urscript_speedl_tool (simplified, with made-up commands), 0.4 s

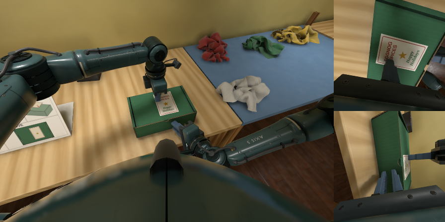R 33 478 299, -48 40 78, -22 -92 34, 14. L -38 437 407, -1 100 0, 30 1 -95, 0. Base. Head 0 52. Camera 526, 0 79 62, 100 0 0

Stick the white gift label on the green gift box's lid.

right: speedl(in_tool([0.000, 0.000, 0.000, 0.00, 0.00, 0.00]), a=5)
right: rq_move(222)
left: speedl(in_tool([0.000, 0.133, 0.004, 0.00, 0.00, 0.00]), a=5)
left: rq_move(255)
set_base([0.000, 0.000, 0.000])
set_head([0.00, 0.00])
